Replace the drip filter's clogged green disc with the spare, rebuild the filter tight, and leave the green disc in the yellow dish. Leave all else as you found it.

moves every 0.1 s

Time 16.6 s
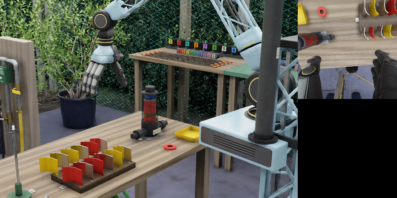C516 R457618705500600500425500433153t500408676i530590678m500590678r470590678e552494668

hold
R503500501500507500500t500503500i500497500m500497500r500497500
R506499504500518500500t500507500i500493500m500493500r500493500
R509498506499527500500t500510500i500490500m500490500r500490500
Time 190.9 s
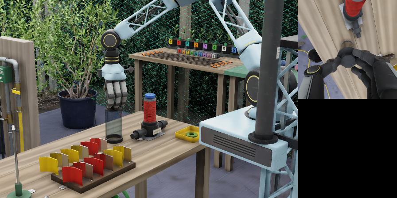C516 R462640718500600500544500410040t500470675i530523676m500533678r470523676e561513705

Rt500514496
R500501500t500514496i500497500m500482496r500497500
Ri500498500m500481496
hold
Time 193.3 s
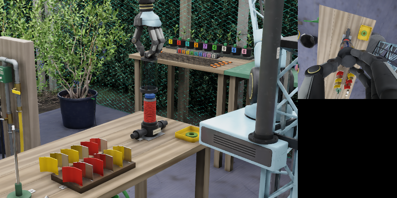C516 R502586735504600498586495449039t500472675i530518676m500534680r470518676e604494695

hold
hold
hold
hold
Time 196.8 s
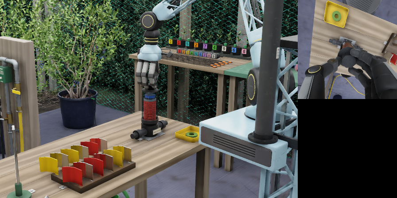C516 R504623736497600496448495415039t500472675i530516676m500534679r470514675e593493693

R505501497499549500500
R505502496499548499500
R504501495500548499500e490491482
R504501495500547499500e490492482
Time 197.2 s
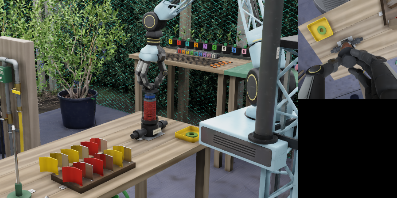C516 R504623735495600498409495460039t500473675i530517676m500535679r470514675e589489684

R503502495500546500500t500518494m500470491
R502501495500545500500
R501501495500545500500
R500501495499545500500
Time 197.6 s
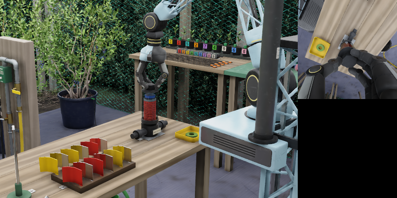C516 R505623734495600502405494532039t500474675i530517676m500536679r470514675e584486677

R500501495499544499500
R499501495500544499500
R498501495500545499500
R498501496500545500500
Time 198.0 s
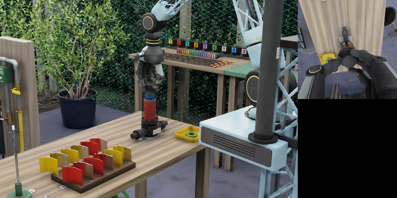C516 R504623733497600504443495582039t500474675i530517676m500536679r470514675e578485671

R498501496500544500500
R497501497500544500500
R497501498500545500500t500516494m500470490
R497501498500545500500e488502496
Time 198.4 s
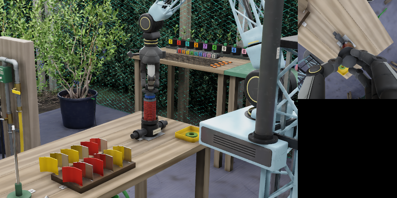C516 R503623733500600506503494600039t500474675i530517676m500536679r470514675e573485667

R496501499500545499500
R496501500499545500500
R497501501498548501500
R497501501498551502500
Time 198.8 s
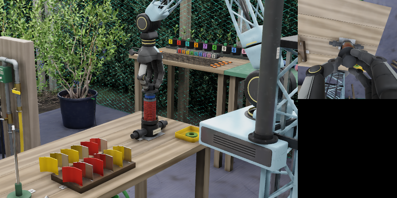C516 R503623733502600503564496577039t500473675i530517676m500535679r470514675e568486666

R497501502498551502500
R497501502499550502500
R498501503499550502500
R498501503500549502500
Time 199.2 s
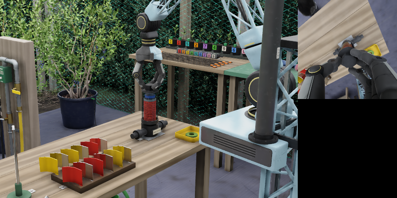C516 R502624734501600500599499515039t500473675i530516676m500535678r470514675e564487664

R498501503500548501500
R499501504500548501500e492502495
R500501504500548501500e493502496
R500501504500540501500
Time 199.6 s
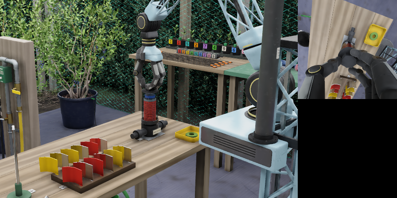C516 R502624735501600500586499449039t500473675i530516676m500535678r470514675e560487661

R500501503501522501500
hold
hold
hold
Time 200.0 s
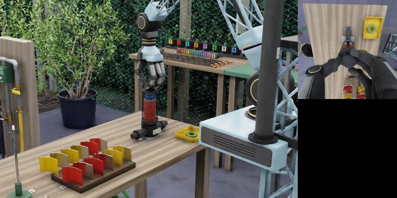C516 R502624735500600500574500433039t500473675i530516676m500535678r470514675e559487660

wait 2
Rt500509498i500499500m500485497
R500501501t500499500i500499500m500499500
R501501501i500501500m500501500r500501500
R502501500
R503501499t500500499i500502500r500502500
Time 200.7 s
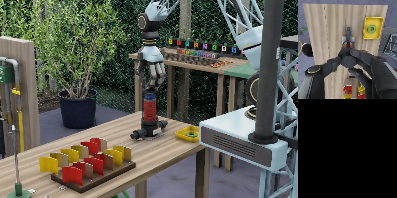C516 R502624735500600500574500433043t500470676i530517676m500537679r470515674e559487660

R503501498500496500500t500499500i500502500m500501500r500503500
R502501498500480500500t500496500i500506501m500504500r500507501
R501500499500463500500t500492500i500514502m500507500r500516503
R501500499499455500500t500490500i500516502m500507500r500517503
